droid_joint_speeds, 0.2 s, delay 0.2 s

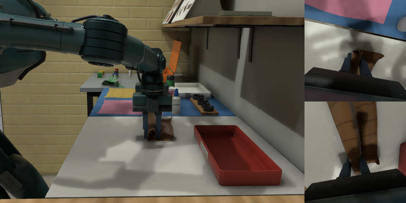R joints 85 14 -101 85 -94 77 -17, 465 -14 13, 0 0 -100, 100 -2 0, 23. L joints 84 39 -98 96 83 -78 -33, 474 168 13, 1 0 -100, 100 -3 1, 24. Torso joints 321. Base. Camera 413 -948 315, 5 98 -21, 100 -5 1

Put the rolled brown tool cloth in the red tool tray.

[0.04, 0.02, 0.01, 0.04, 0.00, 0.02, 0.02, 0.86, 0.06, 0.01, -0.03, 0.02, 0.05, -0.01, 0.01, 0.86, 0.002, 0.000, 0.000, 0.00]
